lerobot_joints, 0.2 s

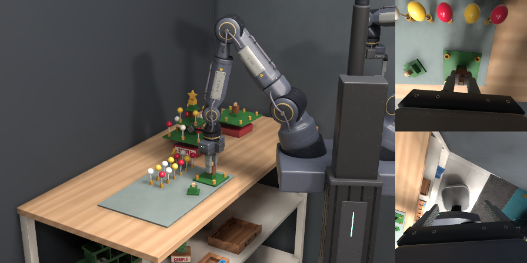R joints -24 9 5 103 -18 79 35, 357 -119 360, 0 0 -100, 0 -100 0, 110. L joints 68 21 -14 129 10 11 -30, 105 474 53, 0 0 -100, 87 -50 0, 25. Torso joints 572. Base. Camera -1916 368 962, 93 7 -35, 8 -100 0
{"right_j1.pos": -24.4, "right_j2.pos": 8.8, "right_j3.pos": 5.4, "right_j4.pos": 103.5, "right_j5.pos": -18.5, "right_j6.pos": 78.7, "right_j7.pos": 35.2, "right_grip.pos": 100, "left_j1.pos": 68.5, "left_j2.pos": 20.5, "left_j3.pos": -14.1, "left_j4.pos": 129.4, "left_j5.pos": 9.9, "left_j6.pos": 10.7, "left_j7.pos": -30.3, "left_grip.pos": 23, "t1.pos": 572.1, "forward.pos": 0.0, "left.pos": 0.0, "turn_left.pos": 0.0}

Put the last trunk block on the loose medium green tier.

{"right_j1.pos": -24.4, "right_j2.pos": 8.8, "right_j3.pos": 5.4, "right_j4.pos": 103.4, "right_j5.pos": -18.5, "right_j6.pos": 78.8, "right_j7.pos": 35.2, "right_grip.pos": 100, "left_j1.pos": 68.5, "left_j2.pos": 20.9, "left_j3.pos": -13.9, "left_j4.pos": 129.4, "left_j5.pos": 9.9, "left_j6.pos": 10.6, "left_j7.pos": -30.3, "left_grip.pos": 41, "t1.pos": 572.3, "forward.pos": -0.1, "left.pos": 0.0, "turn_left.pos": 0.0}
